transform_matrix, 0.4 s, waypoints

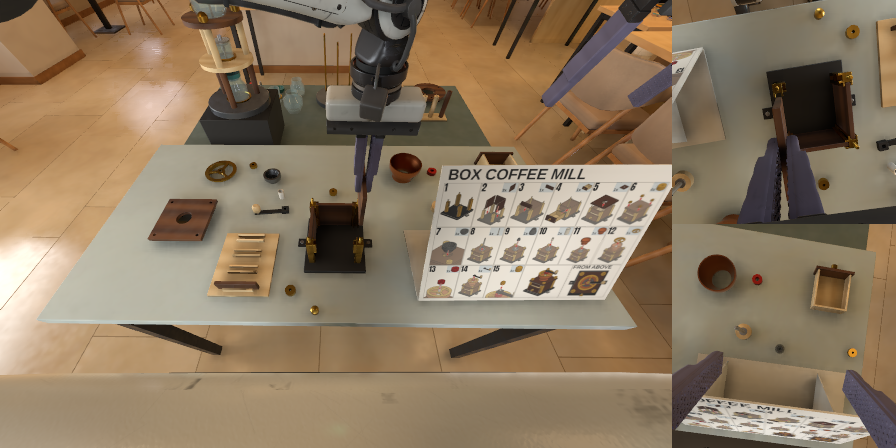R 520 -409 356, 27 0 -96, 0 -100 0, 128. L 465 -53 220, 0 0 -100, 2 100 0, 7. Base. Head 0 54. Camera 143 -1 539, 58 0 -81, 0 -100 0
right matrix: 0.963 -0.001 0.269 0.520 -0.001 -1.000 -0.001 -0.409 0.269 0.001 -0.963 0.356; gripper: 0.128
left matrix: -1.000 0.024 -0.002 0.465 0.024 1.000 0.005 -0.053 0.002 0.005 -1.000 0.220; gripper: 0.007
base: 0.000 0.000 0.000
head: -0.002 0.949

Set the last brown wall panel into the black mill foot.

right matrix: 0.963 -0.001 0.268 0.520 -0.001 -1.000 -0.001 -0.408 0.268 0.000 -0.963 0.356
left matrix: -1.000 0.014 -0.002 0.466 0.014 1.000 0.001 -0.053 0.002 0.001 -1.000 0.163; gripper: 0.000
